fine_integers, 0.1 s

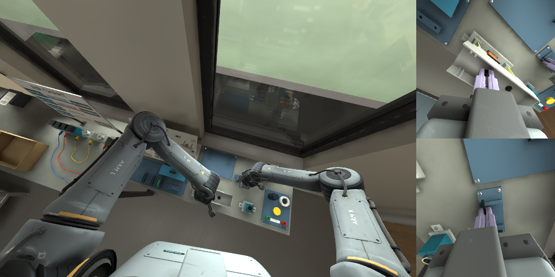R 311 -202 16, 0 0 -100, 99 -15 0, 5. L 206 22 148, -1 0 -100, 34 -94 0, 9. Base. Head 8 69. Camera 215 8 966, 36 5 -93, 14 -99 0
31103,-20243,1588,-23817,-20458,48,463,20644,2230,14819,30905,5493,-88,852,0,0,0,1405,12009

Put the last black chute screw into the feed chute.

31077,-20215,1588,-23814,-20448,23,0,20625,2319,14716,30913,5594,-88,2052,-12,20,1,1398,12007
